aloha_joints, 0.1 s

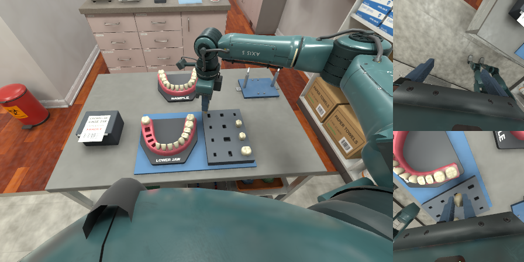R joints 81 40 -89 88 -97 85 -10, 512 -206 985, 0 0 -100, 85 -53 0, 20. L joints -3 110 7 107 110 -88 19, 366 443 1153, 0 0 -100, 0 -100 0, 110. Torso joints 487. Base. Head -20 52. Camera 100 -25 1408, 58 -21 -79, -34 -94 0
[-0.049, 1.911, 0.117, 1.873, 1.914, -1.529, 0.325, 1.00, 1.411, 0.701, -1.556, 1.531, -1.690, 1.481, -0.180, 0.18, 0.487, 0.000, 0.000, 0.000, -0.344, 0.903]

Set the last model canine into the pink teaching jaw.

[-0.048, 1.910, 0.116, 1.873, 1.913, -1.530, 0.325, 1.00, 1.400, 0.593, -1.550, 1.549, -1.703, 1.498, 0.092, 0.00, 0.487, 0.000, 0.000, 0.000, -0.343, 0.903]
